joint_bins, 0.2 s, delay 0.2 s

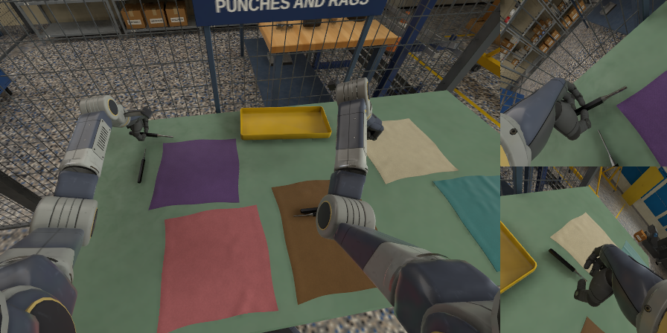R joints -2 52 14 58 -42 -88 53, 635 -349 925, 0 1 -100, 37 -93 -1, 13, tips 17 27 106, 17 67 108, 7 44 74, -10 40 66, -21 39 59. L joints 32 59 -36 41 35 -56 -7, 699 383 878, 0 0 -100, -100 -6 0, 2, tips 17 -34 107, 19 -57 108, 6 -44 64, -10 -42 57, -22 -41 52. Torso joints 600. Base. Head 0 52. Camera 110 1 1453, 61 0 -79, 0 -100 0

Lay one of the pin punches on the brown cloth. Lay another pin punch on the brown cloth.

133 140 128 93 125 141 150 37 128 128 128 128 128 128 128 128 128 128 128 128 128 128 128 128 128 128 128 128 128 128 0 128 128 128 128 128 128 128 128 128 128 128 128 128 128 128 128 128 128 128 128 128
